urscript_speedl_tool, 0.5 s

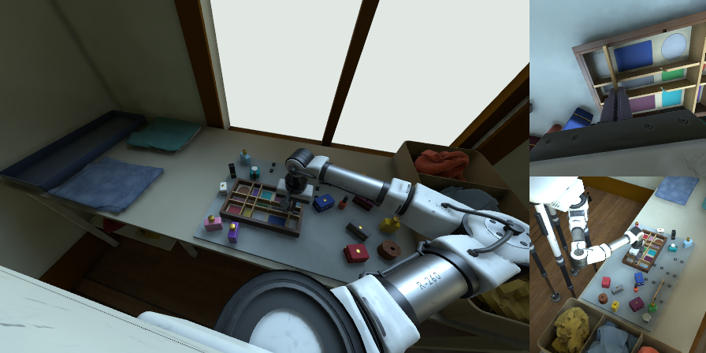R 96 556 356, -1 100 0, -96 -1 28, 3. Base. Camera 621, 0 74 68, 100 0 0

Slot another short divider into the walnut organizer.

speedl(in_tool([0.000, -0.002, 0.034, 0.00, 0.00, 0.00]), a=5)
rq_move(255)
set_base([0.000, 0.000, 0.000])
